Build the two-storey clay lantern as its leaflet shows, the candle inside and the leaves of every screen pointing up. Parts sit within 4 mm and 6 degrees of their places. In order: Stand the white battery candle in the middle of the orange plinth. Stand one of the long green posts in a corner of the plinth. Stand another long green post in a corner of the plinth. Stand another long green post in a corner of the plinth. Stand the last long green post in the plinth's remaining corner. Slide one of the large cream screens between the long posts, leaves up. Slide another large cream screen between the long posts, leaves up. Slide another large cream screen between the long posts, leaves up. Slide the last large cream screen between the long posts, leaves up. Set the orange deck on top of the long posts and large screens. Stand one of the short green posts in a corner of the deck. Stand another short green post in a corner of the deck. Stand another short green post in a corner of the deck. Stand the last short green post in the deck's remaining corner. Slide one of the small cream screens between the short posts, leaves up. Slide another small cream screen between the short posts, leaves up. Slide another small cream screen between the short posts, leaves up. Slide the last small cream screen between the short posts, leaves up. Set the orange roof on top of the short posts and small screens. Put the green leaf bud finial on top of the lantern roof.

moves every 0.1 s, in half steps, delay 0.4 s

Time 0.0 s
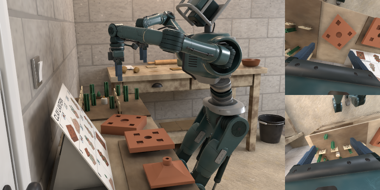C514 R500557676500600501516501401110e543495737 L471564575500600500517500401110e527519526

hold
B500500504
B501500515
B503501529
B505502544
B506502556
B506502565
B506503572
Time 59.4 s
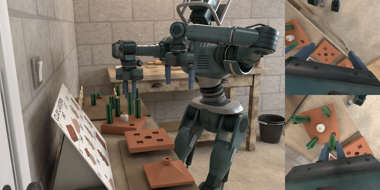C514 R484583550499600501596501471022e470535624 L535564525500600500564500423110e603519495

R500510500
R500506500
hold
hold
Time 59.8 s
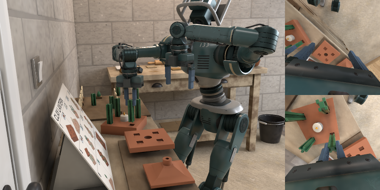C514 R484590549499600500596501472022e470539623 L535564526500600500564500423110e603519495

hold
R500504503
R498508504
R500512503
R501514501499500501500
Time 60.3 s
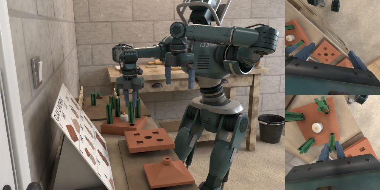C514 R484591549499600501596501472022e470540623 L535564525500600500564500423110e603519495

R500514500
R499514501
R499512501
R500508500
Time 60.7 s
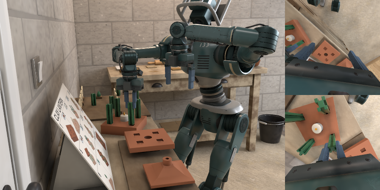C514 R484593550499600501596501472022e470540623 L535564526500600500564500423110e603519495

R500502500501500499500
hold
hold
hold
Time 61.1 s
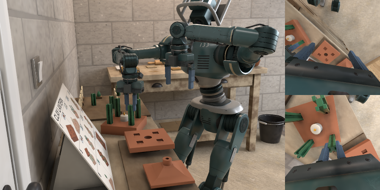C514 R484595550498600500596502472022e470542624 L535564525500600500564500423110e603519495

R500500500500500500510
R500500500500500500509
hold
hold
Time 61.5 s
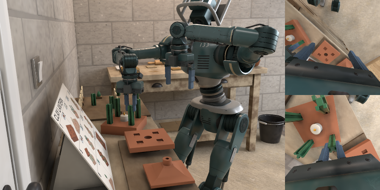C514 R484596550499600500596501472022e470542624 L535564525500600500564500423110e603519495

R500492500
R500478500
R499464501
R494456505500498500500
R478460520500496500500
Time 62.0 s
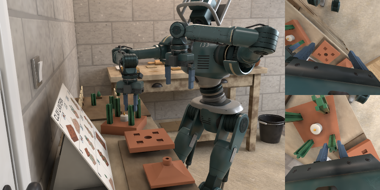C514 R484596550499600500596501472031e470542624 L535564526500600500564500423110e603519495

R454470539500492500500
R433480555500488500500e477488561
R424490565500486500500e477492570
R420496569500486500500e481496571
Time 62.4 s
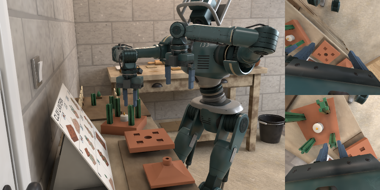C514 R483589550499600500596501472031e470539624 L535564525500600500564500423110e603519495

R418500571501486501500e485500570
R417500569501486501500e488502562
R416496571500486500500e491500565
R418502571501486499500e494502556
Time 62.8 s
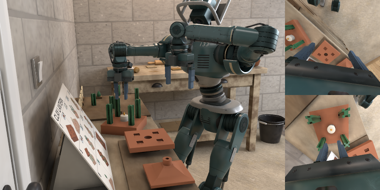C514 R471584561499600500598501480031e466537635 L534564525500600500564500423110e603518495

R417502569501486501500e497502554
R416500568501486501500
R416502571500486500500
R418504571500484500500
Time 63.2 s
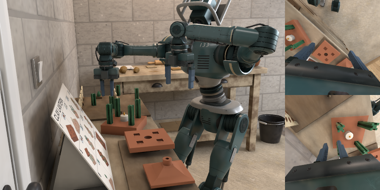C514 R454584576499600500599501490031e463537650 L535564526500600500564500423110e603519495

R417508569501484501500
R419514568501486501500
R422524565501486501500
R435532556501488501500
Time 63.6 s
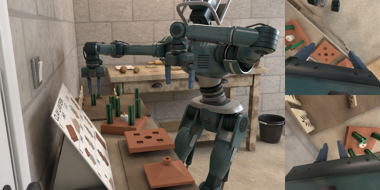C514 R437584590500600500600500500031e463538660 L535564526500600500564500423110e603519495

R457536536501490501500e500506506
R476530519
R490522507
R499516501
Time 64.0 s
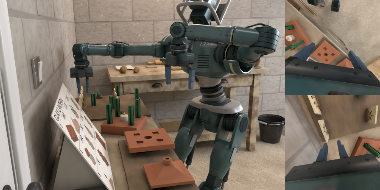C514 R420587605500600501599500511031e463539666 L535564525500600500564500423110e603519495

R500510500
R500506500
hold
hold
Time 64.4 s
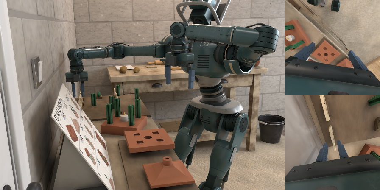C514 R414594610499600501599500516031e463541666 L535564525500600500564500423110e603519495

hold
R501506501
R501516501
R501528501
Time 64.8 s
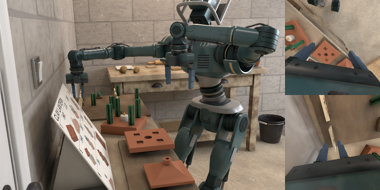C514 R414595610499600501599501516031e463542666 L535564526500600500564500423110e603519495

R500534500
R500532500
R500524500
R500516500
R500508500
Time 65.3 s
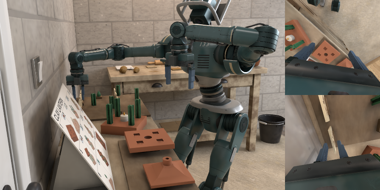C514 R414598610499600501599501516031e463543667 L535564526500600500564500423110e603519495

hold
hold
R500500500500500500475
hold
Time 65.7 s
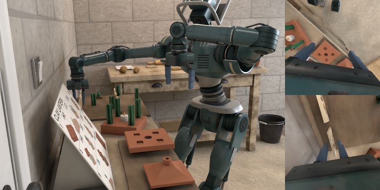C514 R414604611499600501599501516031e463545667 L535564526500600500564500423110e603519495

hold
hold
hold
hold
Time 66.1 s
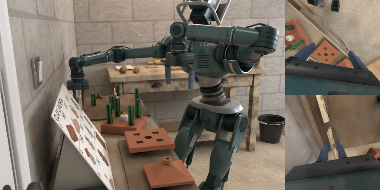C514 R414604611499600501599501516022e463545667 L535564526500600500564500423110e603519495

R500498500
R500486500500500500497
R501466499
R503438497500504500500
R507416493500508500505
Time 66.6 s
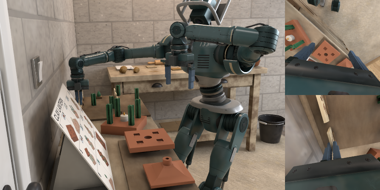C514 R414604611499600501599501516006e463545667 L535564526500600500564500423110e603519495

R518404484500514500500e500458497 Le501500501
R531402475500516500500
R543410464500516500500
R555422453499516499500
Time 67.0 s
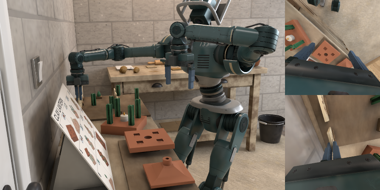C514 R414595610499600501599501514005e463543667 L534564526500600500564500423110e603519495

R567438445499516499500
R574448439500516500500
R578462435500516500500e500478465
R580472433500516497500e502478460
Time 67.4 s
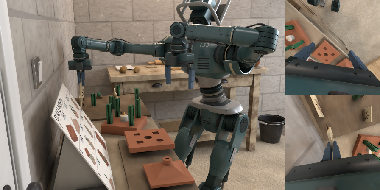C514 R421576604499600501600501502006e463535665 L535564526500600500564500423110e603519496

R581480432500518497500
R583486431500518500500
R583494431500516500500
R580500433499516499500
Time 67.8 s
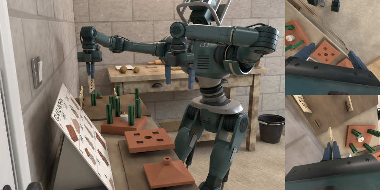C514 R437566591498600501600502490006e463530659 L535564525500600500564500423110e603519496

R564512448499514499500
R546522461500510500500
R525526477
R510524491
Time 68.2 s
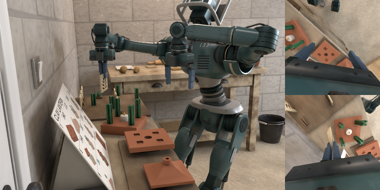C514 R454563576499600501598502478006e464528649 L535564525500600500564500423110e603519496

R503520497499500499500
R500516500
R500510500e500496506
R500508500e500496503
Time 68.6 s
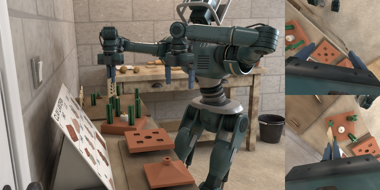C514 R463568569499600501596502472006e465529642 L535564525500600500564500423110e603519496

hold
hold
hold
R500504503
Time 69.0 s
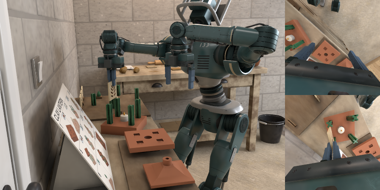C514 R463571569499600501596501472006e465531642 L534564526500600500564500423110e603519496

R501510504
R500514503500502500500
R499516501
R499516501
R500520500
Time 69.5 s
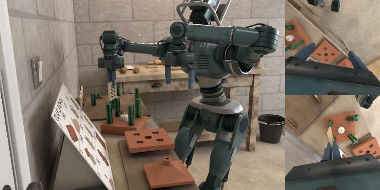C514 R463571569499600501596501472006e465531642 L535564525500600500564500423110e603519495

R500530500
R500542500
R500552500
R500556500
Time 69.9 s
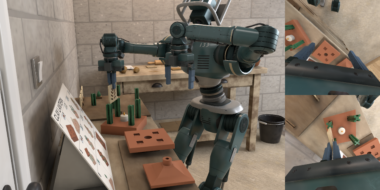C514 R463575570499600501596501471006e464532643 L535564525500600500564500423110e603519495

R499558501
R500554500
R500542500
R500530500
